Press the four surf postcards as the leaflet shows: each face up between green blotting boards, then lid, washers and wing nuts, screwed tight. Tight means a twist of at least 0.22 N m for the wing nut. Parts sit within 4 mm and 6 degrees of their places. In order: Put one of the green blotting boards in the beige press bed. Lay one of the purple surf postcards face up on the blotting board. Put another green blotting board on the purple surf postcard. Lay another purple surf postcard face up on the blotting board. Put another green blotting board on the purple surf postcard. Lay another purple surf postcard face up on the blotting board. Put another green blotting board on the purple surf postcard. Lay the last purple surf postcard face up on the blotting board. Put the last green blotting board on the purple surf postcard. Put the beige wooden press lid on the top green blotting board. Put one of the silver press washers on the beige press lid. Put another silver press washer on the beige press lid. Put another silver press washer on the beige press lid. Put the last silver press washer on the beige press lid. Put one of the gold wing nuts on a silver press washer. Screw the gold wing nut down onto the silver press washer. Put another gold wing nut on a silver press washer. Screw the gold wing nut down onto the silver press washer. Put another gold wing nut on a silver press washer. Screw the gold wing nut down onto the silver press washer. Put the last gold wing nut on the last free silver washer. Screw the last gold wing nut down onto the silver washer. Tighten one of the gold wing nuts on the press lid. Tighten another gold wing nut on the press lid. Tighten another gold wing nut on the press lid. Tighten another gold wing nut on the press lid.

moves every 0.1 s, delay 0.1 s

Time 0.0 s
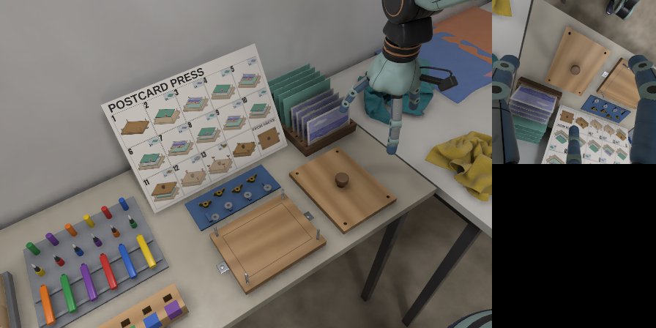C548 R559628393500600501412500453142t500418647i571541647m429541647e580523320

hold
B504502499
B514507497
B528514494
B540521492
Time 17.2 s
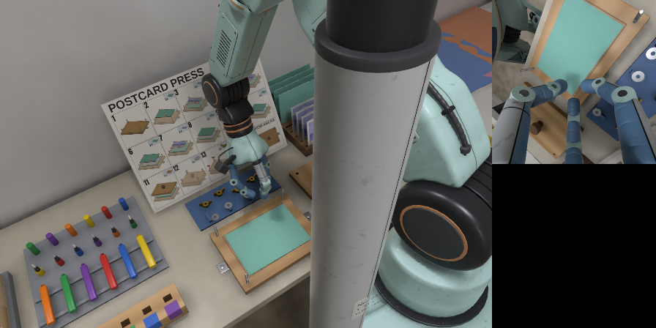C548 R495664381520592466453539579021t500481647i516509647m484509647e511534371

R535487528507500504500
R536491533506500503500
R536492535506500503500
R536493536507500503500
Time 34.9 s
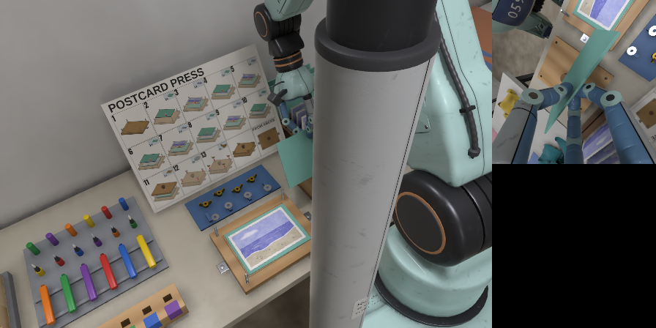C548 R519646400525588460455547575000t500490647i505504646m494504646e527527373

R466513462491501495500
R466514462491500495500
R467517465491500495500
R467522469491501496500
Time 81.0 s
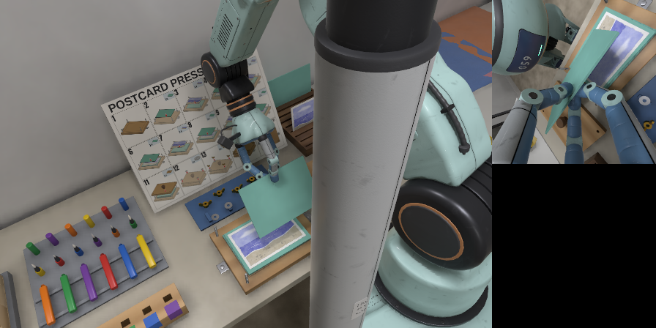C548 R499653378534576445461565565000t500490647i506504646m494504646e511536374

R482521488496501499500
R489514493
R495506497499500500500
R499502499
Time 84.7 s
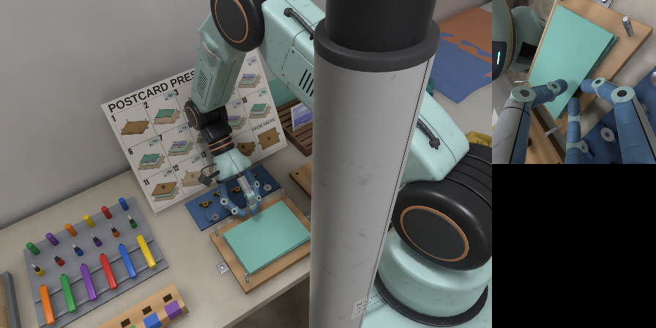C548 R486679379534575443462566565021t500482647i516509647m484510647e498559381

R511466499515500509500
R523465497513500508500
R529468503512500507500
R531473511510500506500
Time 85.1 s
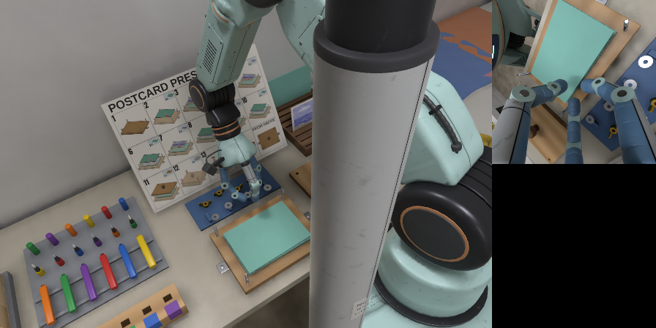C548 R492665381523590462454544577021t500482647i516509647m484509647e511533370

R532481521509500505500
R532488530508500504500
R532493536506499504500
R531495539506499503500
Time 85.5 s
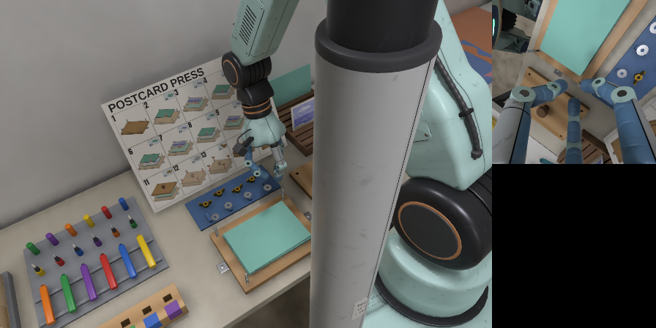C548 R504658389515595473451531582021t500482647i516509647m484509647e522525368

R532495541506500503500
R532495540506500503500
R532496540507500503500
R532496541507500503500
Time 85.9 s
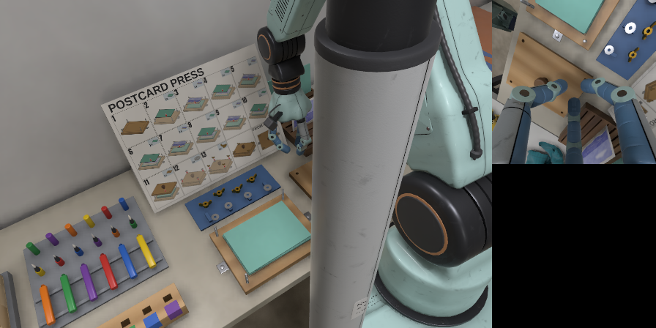C548 R517655407510598481450521584021t500482647i516509647m484509647e532523372

R532496540506500503500
R532496540506499503500
R530497540507499503500
R526498540506500503500
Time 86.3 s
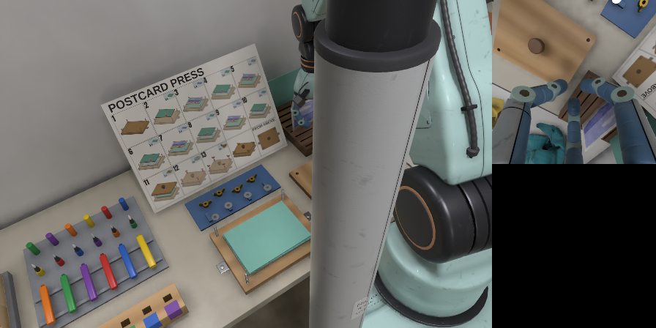C548 R533653427504600492448509585021t500482647i516509647m484509647e543525377

R519500540505500502500
R511504540504500501500
R501508540504500501500
R493511541503500501500
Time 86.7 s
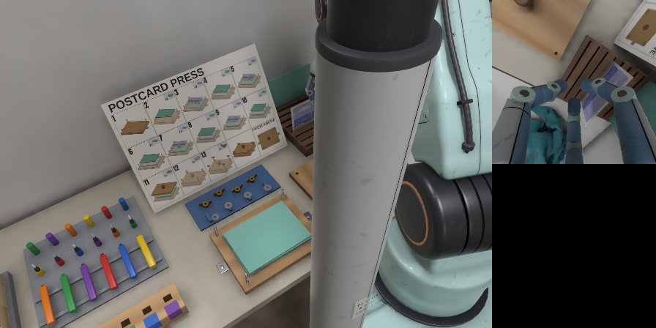C548 R541654442501600497448503585021t500482647i516509647m484509647e546529383

R486513538
R483513533
R486510523
R490506513
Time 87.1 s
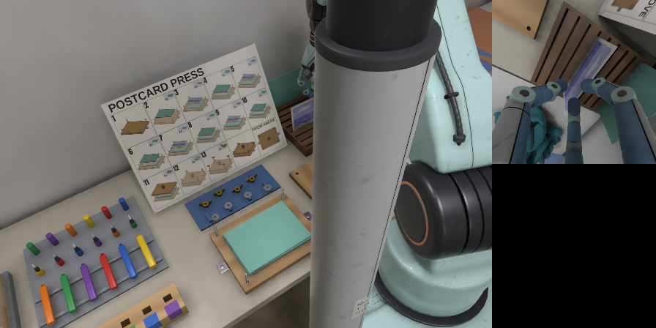C548 R535659460500600499448501585021t500482647i516509647m484509647e543543394

R495503506
hold
hold
hold
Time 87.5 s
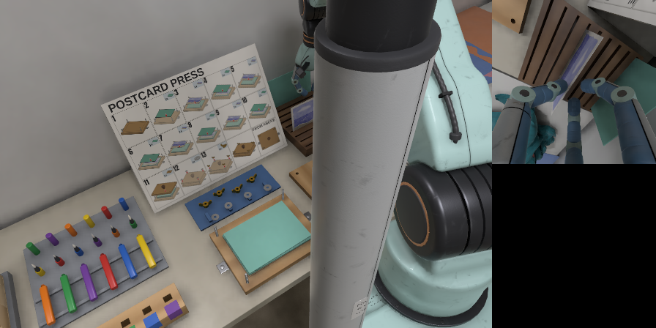C548 R533660462500600500448500585021t500482647i516509647m484509647e542544395

R500504500t500503499i496498499m503498499
R501508500t500507497i492496496m508495496
R501511499t500501500i499499500m501499500
R501512499
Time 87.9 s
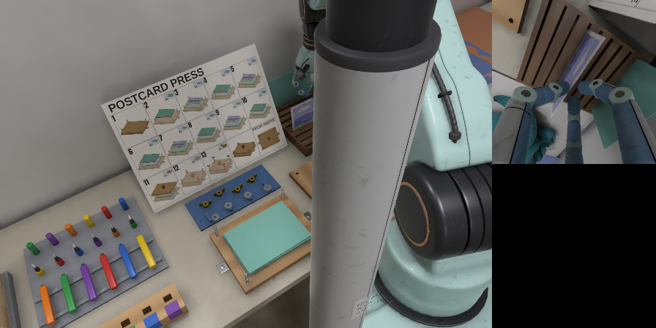C548 R534663462500600500448500585011t500486645i512507645m488507645e542545395

R501511499500501500500
R501508499
R500504499
hold
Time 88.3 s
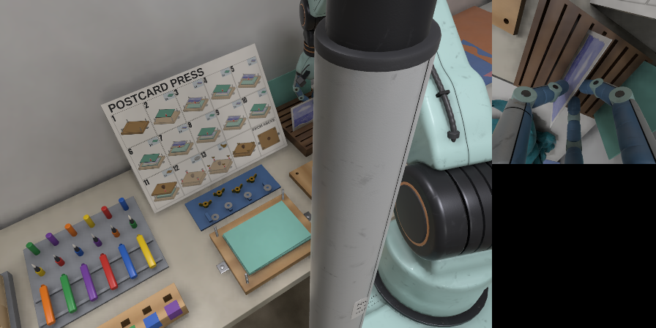C548 R534667462500600500449500586017t500483647i514508647m486508647e542547397

hold
R500500500
Rt500505500i496498500m504498500
hold
Rt500505500i495498500m505497500
Rt500505500i495497500m505497500
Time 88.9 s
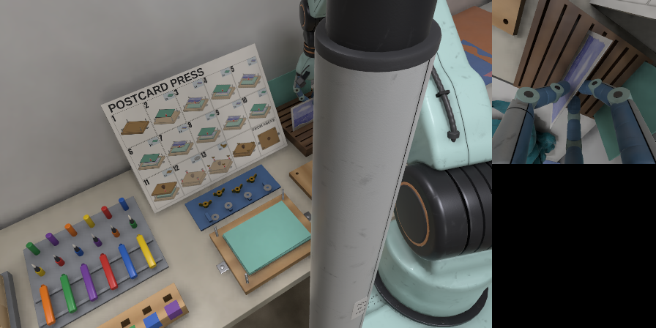C548 R534667462500600500449500586010t500488647i511506647m489507647e542547397

Rt500505500i495497500m505497500
Rt500506500i495497500m505497500
Rt500502499i498499499m502498499
Rt500506496i493495495m506495495
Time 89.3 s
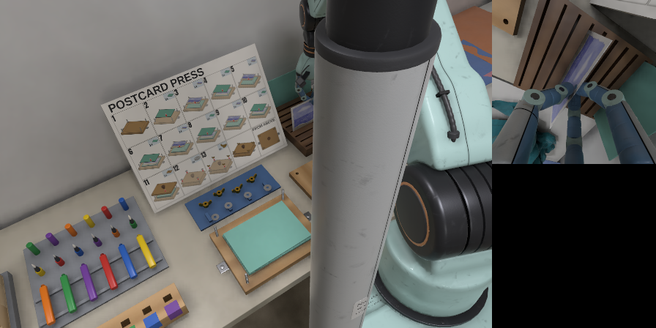C548 R534667462500600500449500586002t500491648i508505648m492505648e542547397

Rt500509494i489492492m511492492
Rt500512493i487491490m513491490
R500499500i488492492m512492492
R500494501m512492492
R500487501
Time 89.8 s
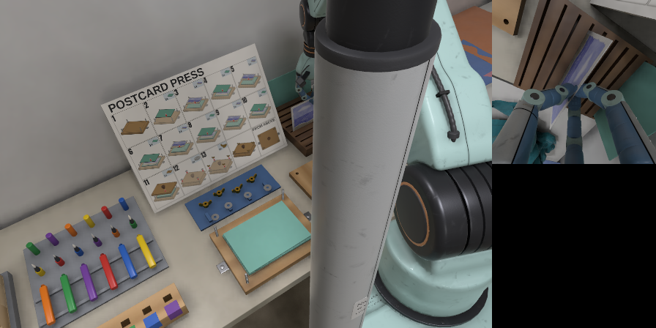C548 R534667462500600500449500586000t500492646i506504646m494504646e542547397

R500480500
R501476498
R505478492499500500500
R510483483497500499500i488492492m513492492
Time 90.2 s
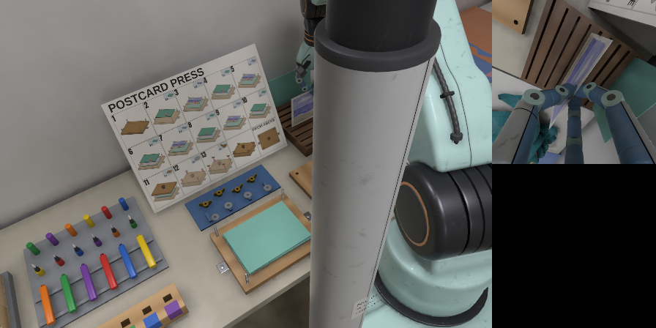C548 R534658461500600500449500586000t500492646i506504646m494504646e543543394

R517488472495500497500
R522490463493500496500
R520491458492500495500
R514492457492500495500
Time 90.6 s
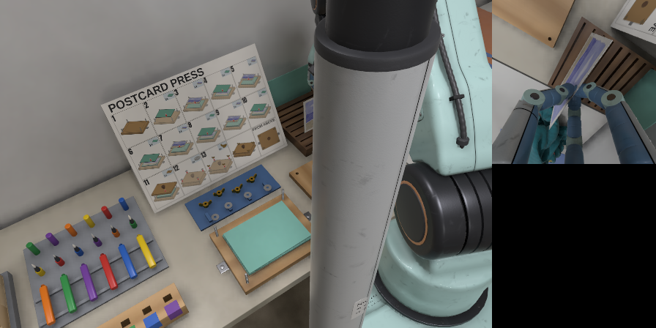C548 R542652448504600492449509586000t500492646i506504646m494504646e545534388

R503494457491500495500
R492496458491500494500
R480500459490500494500
R472502460490500494500
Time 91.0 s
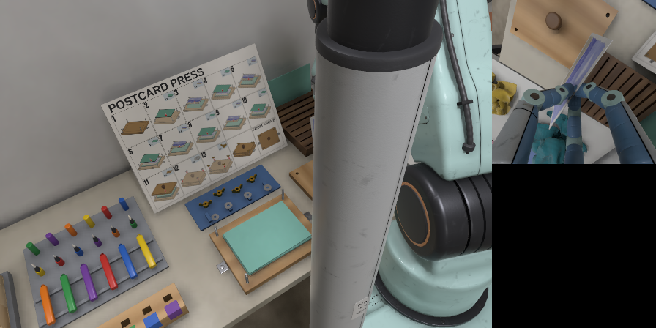C548 R540650426513597479451525583000t500492646i506504646m494504646e542527380

R467503460490500494500
R464504460490500494500
R464504460490500495500
R465504460490500495500
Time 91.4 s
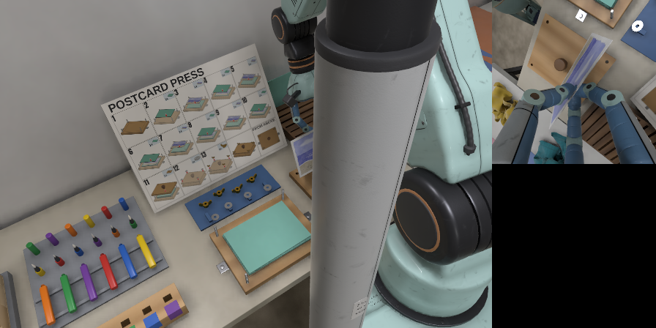C548 R527652411521592467453539579000t500492646i506504646m494504646e535528378

R465504460490500495500
R464504460490500495500
R464504461490500495500
R465505461490501495500
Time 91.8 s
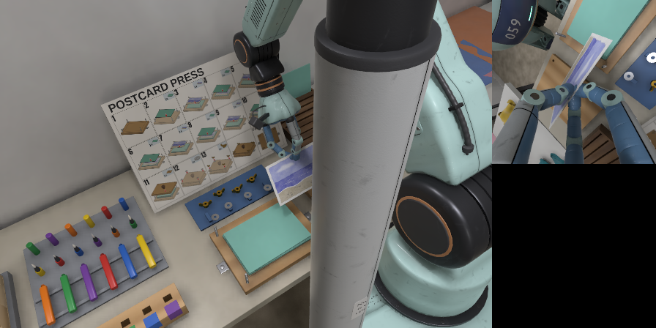C548 R512653393528585455456553573000t500492646i506504646m494504646e523531376

R465510463490501495500
R466515467491500495500
R469521474492500496500
R473524480494501497500
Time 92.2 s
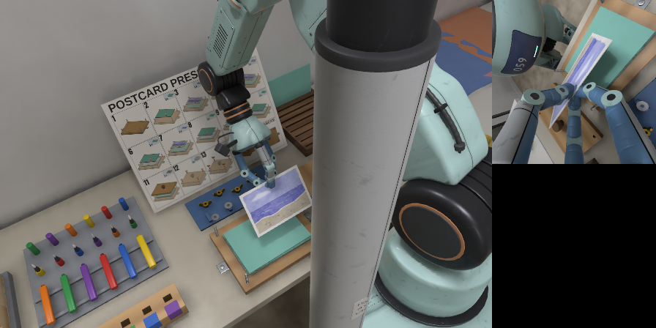C548 R496659377535574443462567564000t500492646i506504646m494504646e507541375

R481521487496501498500
R489514493497500500500
R495507497
hold
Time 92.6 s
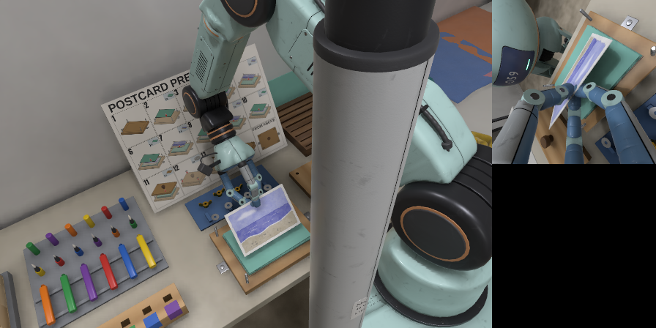C548 R490665373537571440463571561000t500492646i506504646m494504646e501548376

hold
hold
R503502496500501500500
R506505492
R507508491
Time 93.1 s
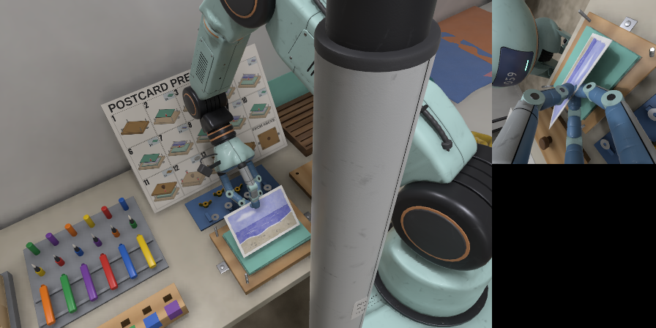C548 R491666371536571439464570561000t500492646i506504646m494504646e501548377

R506510492
R501514500
R496517507
R494519509
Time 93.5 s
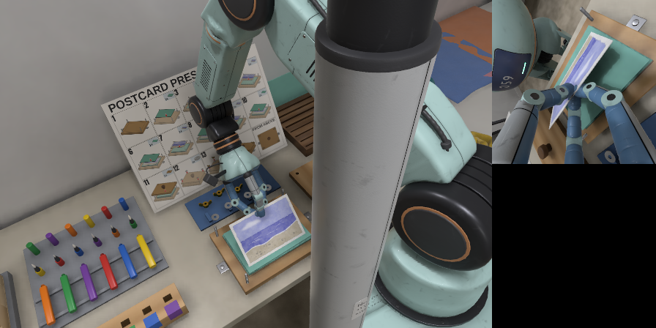C548 R492670369536571439464570561000t500492646i506504646m494504646e500550377

R495520508
R497517506
R498513503
R499507502t500508496i490492493m510492493
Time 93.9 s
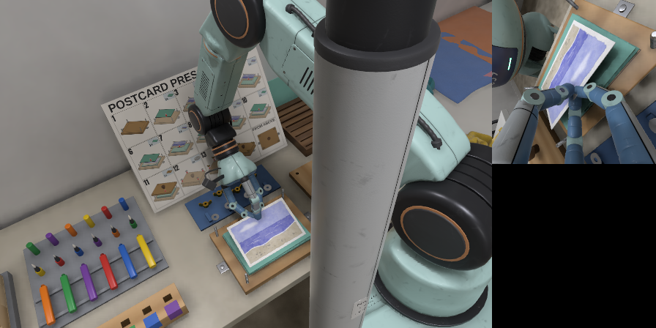C548 R490678373536571439464571561000t500492646i506505646m494505646e498558381

Rt500505498i494494496m506494496
R500501500
hold
hold
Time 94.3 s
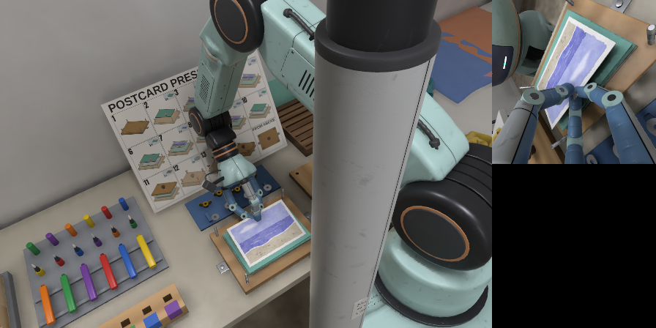C548 R490680373536571439464571561001t500492646i506506647m494506647e498560381

hold
R499500500t500505498i495495496m505495496
R499499501t500499499i500498498m500498498
Rt500494500i506501499m494501499
Rt500492500i508502500m492502500
R499499501t500493500i508503500m492502500
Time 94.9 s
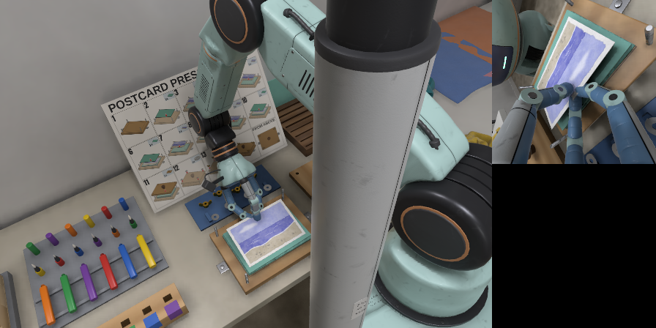C548 R490680374536571439464571561004t500489646i508506646m492506646e498560381

Ri505502501
Rt500499500i502501500m498501500
R499499502501500500500
R494498511505500503500m501500500
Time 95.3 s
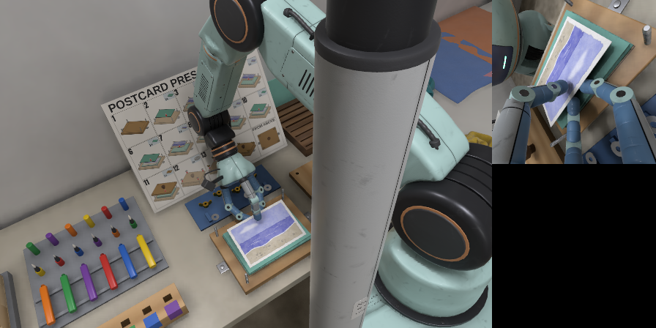C548 R490679374536571440464570561018t500483646i515509646m485508646e498559381

R489496518509500506500
R491485515512500507500
R497472507512500507500
R510466500512500507500
